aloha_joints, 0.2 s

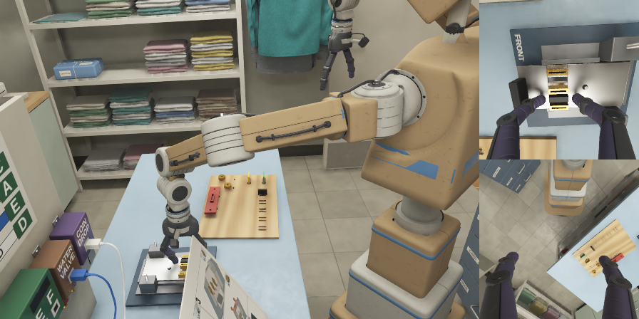R joints 133 -2 -99 85 -84 43 85, 344 -50 393, 0 0 -100, 0 100 0, 126, tips 0 -74 146, 0 74 147. L joints 84 60 -119 65 -57 11 -34, 364 561 47, 0 0 -100, 67 74 0, 42, tips 0 29 146, 0 -29 146. Torso joints 572. Base. Camera -311 919 780, 66 -56 -50, -67 -74 -5
[1.474, 1.052, -2.080, 1.130, -0.990, 0.189, -0.585, 0.33, 0.000, 0.029, 0.146, 0.000, -0.029, 0.146, 2.319, -0.035, -1.736, 1.476, -1.460, 0.752, 1.490, 1.00, 0.000, -0.074, 0.146, 0.000, 0.074, 0.147, 0.572, 0.000, 0.000, 0.000]

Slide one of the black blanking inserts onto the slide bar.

[1.546, 1.078, -2.061, 1.213, -1.068, 0.154, -0.559, 0.35, 0.000, 0.029, 0.146, 0.000, -0.032, 0.146, 2.319, -0.033, -1.736, 1.477, -1.460, 0.752, 1.490, 1.00, 0.000, -0.074, 0.146, 0.000, 0.074, 0.147, 0.572, 0.000, 0.000, 0.000]
